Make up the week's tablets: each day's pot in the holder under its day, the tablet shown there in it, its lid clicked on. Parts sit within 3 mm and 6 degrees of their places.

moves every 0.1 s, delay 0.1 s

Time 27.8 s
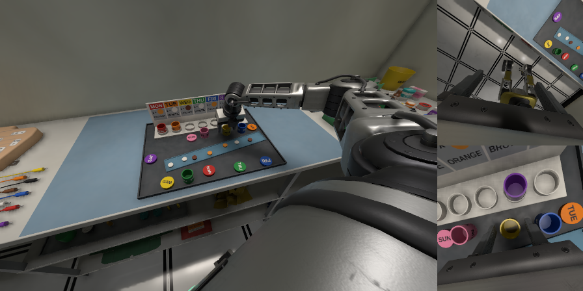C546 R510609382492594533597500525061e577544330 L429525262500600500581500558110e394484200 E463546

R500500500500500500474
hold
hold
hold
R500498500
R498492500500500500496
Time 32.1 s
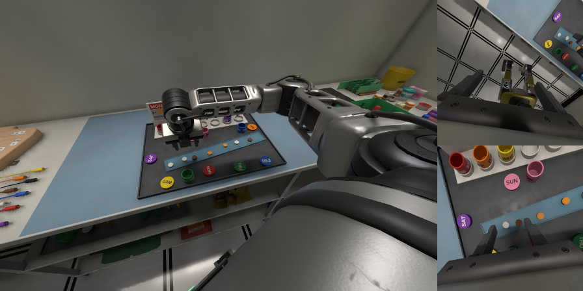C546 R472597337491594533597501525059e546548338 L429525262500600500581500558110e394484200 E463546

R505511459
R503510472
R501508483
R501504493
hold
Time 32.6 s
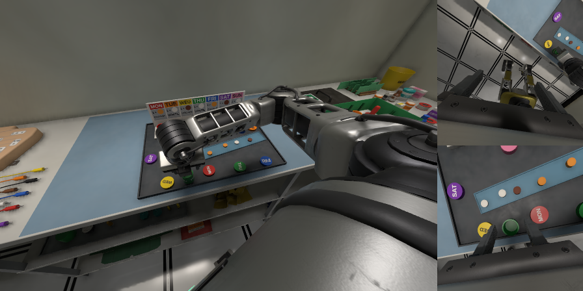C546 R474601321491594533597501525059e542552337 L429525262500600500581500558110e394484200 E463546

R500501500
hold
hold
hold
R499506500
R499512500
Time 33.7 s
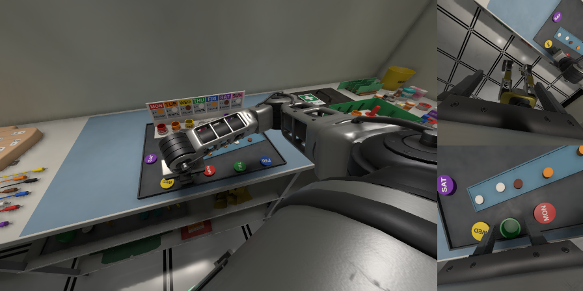C546 R474609320491594533597500525059e542555336 L429525262500600500581500558110e394484200 E463546

hold
R500500500500500500476
hold
hold
hold
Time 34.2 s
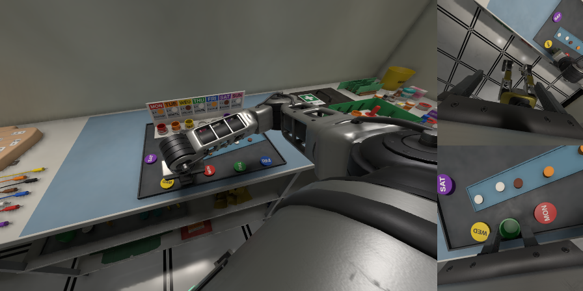C546 R473609320491594533597500525039e542556336 L429525262500600500581500558110e394484200 E463546

R500498501
R501493505500500500496
R501486512
R503482528
R504482544
R505484552
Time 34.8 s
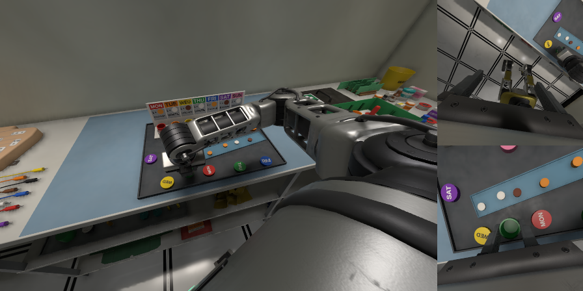C546 R474604327491594533597500525039e546552337 L429525262500600500581500558110e394484200 E463546

R505486555
R506489556
R506491556501500500500
R505494556
R505495556
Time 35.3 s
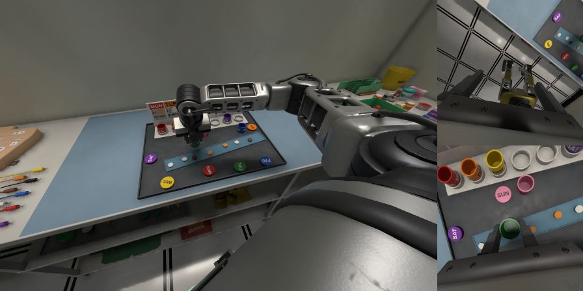C546 R478597359491594533597500525039e555544338 L429525262500600500581500558110e394484200 E463546

R505498556
R505500555
R505504550
R504508542
R502510527
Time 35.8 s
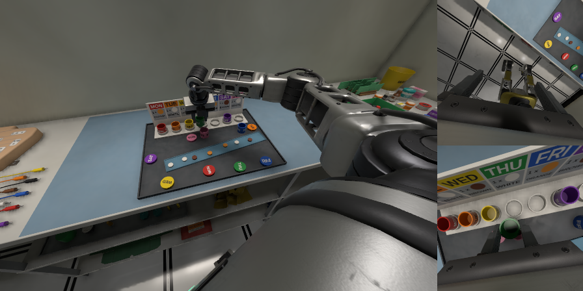C546 R481597387491594533597500525039e550543338 L429525262500600500581500558110e394484200 E463546

R501510514
R500507504
R500503501
hold
hold
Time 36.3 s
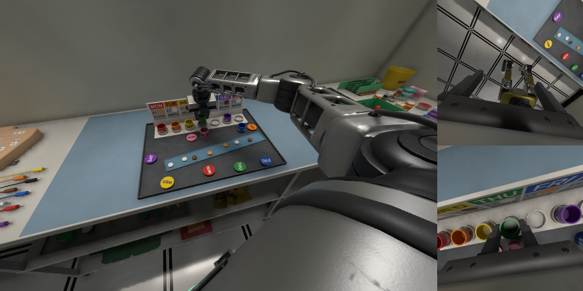C546 R482600393491594533597500525039e549544338 L429525262500600500581500558110e394484200 E463546

R499508499
R499515499
R500515500
R500510500500500500512
hold
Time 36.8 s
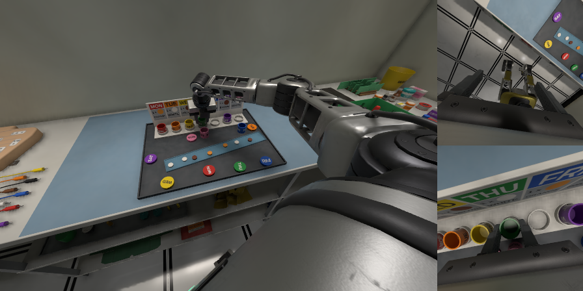C546 R482606393491594533597500525051e548546338 L429525262500600500581500558110e394484200 E463546

R500501500
R500500500
R500499500
R500494498
R501489494500500500505
R504485483
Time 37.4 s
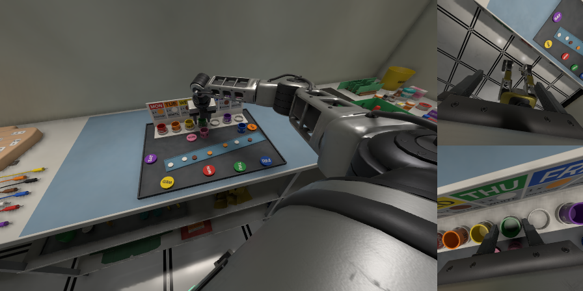C546 R482604392491594533597500525056e549546338 L429525262500600500581500558110e394484200 E463546

R506485473500500500504
R507491470
R506499472
R505505480
R503506489
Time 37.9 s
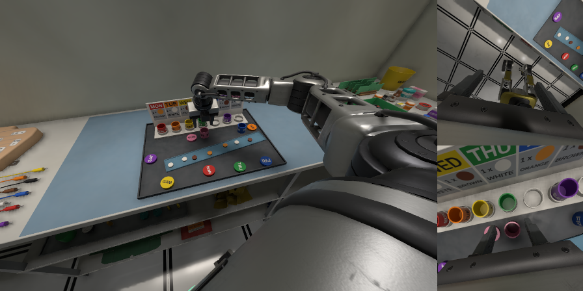C546 R484600379491594534597500525060e557544337 L429525262500600500581500558110e394484200 E463546

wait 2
R500500500
hold
R500501500
R500507501
R500512501
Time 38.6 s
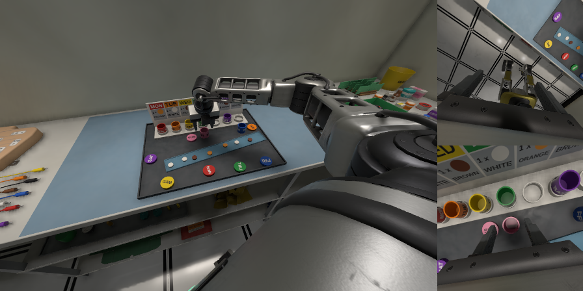C546 R485602377491594533597500525060e558545337 L429525262500600500581500558110e394484200 E463546

R500515500
R500514500
R500511500
R500507500
R500504500
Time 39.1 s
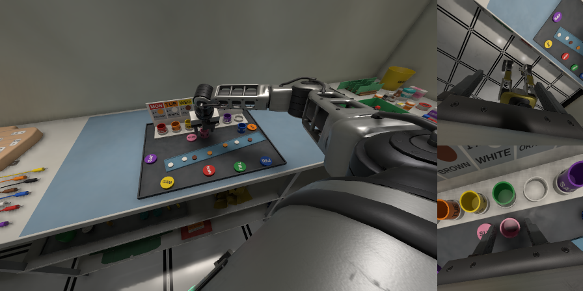C546 R485608378491594533597500525060e557547336 L429525262500600500581500558110e394484200 E463546

R500501500
hold
R500499500500500500474
hold
hold
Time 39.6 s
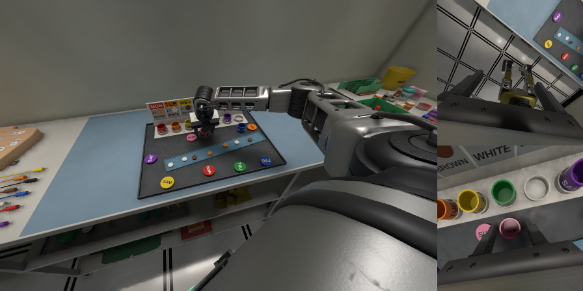C546 R485609377491594533597500525056e557548336 L429525262500600500581500558110e394484200 E463546

hold
R500499500
R501493501
R503485502
R513478509
R525474517
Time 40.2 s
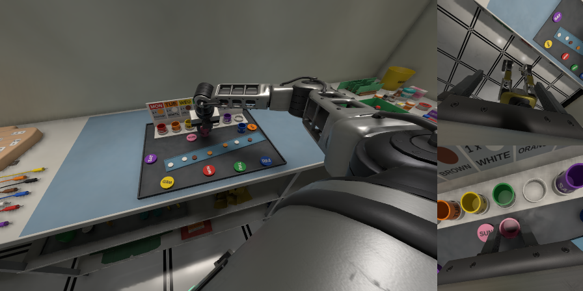C546 R486605378491594533597500525039e560545336 L429525262500600500581500558110e394484200 E463546

R536475524
R541480527
R543484529
R544488530
R545495530
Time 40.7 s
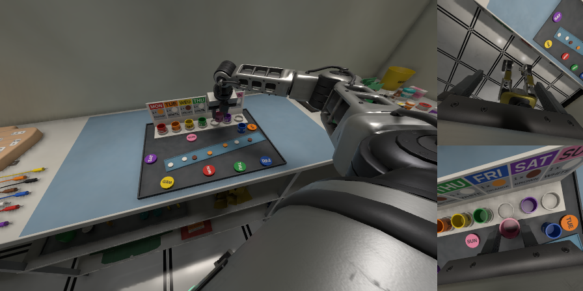C546 R504594390491594533597500525039e570540334 L429525262500600500581500558110e394484200 E463546

R544501530
R537511525
R528518519
R516518510
R507514504
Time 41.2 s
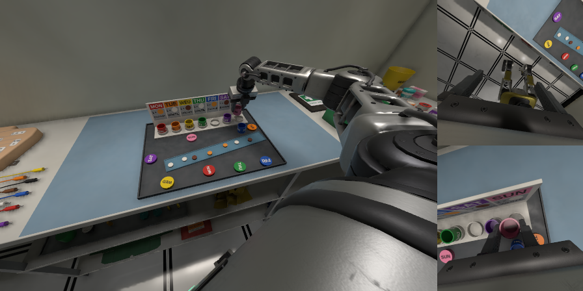C546 R526598404491594533597500525039e577540331 L429525262500600500581500558110e394484200 E463546

R501507501
hold
hold
hold
R500508499
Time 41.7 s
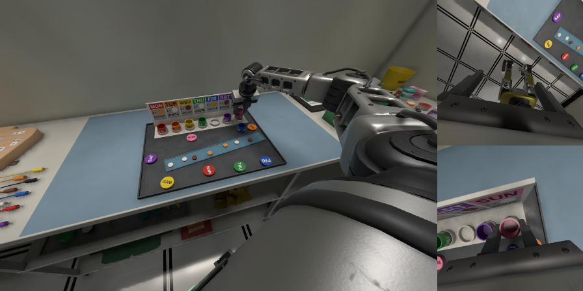C546 R527601405491594533597500525039e577541331 L429525262500600500581500558110e394484200 E463546

R500515499
R501514499
R500509500500500500512
hold
hold
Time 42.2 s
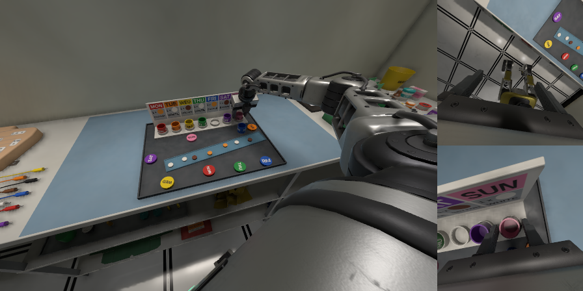C546 R527606404491594533597500525051e576542331 L429525262500600500581500558110e394484200 E463546

hold
R500498500
R500492500
R501485497500500500503
R502483483
R503485469500500500507
